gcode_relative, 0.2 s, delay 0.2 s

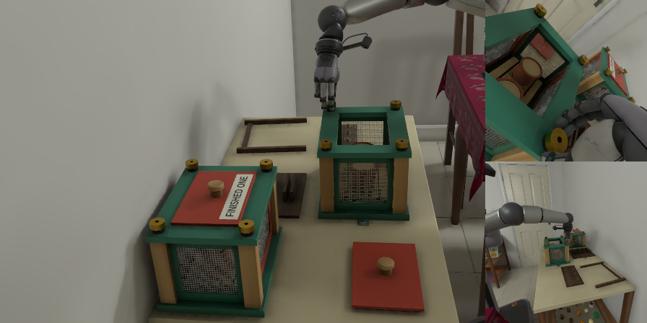R 556 -207 175, 0 0 -100, 42 91 0, 30, tips 13 17 105, 20 60 105, 5 60 105, -9 34 56. Base. Camera 826 1042 661, -3 -90 -44, -99 8 -9

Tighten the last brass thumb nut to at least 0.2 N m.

G91 G1 X0.4 Y-0.5 Z0.6 A-0.3 B-0.3 C-18.7 S5.9
M100 (thumb) -0.1 -2.3 -0.8
M100 (index) 0.0 -3.9 0.6
M100 (middle) 0.0 -3.4 0.0
